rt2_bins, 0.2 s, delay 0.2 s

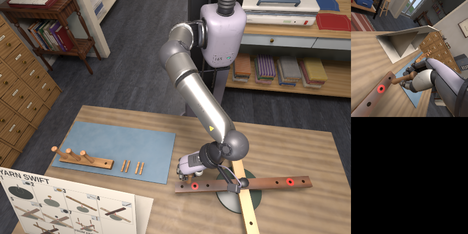R 600 -222 182, 0 -1 -100, -8 -100 1, 9, tips 13 27 105, 20 49 105, 5 47 106, -9 34 53. Base. Camera 771 -258 756, -56 3 -83, 11 99 -5

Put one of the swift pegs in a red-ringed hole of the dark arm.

0 128 128 125 129 128 129 239 128 128 128 128 128 128 128 128 128 128 128 128 128 128 128
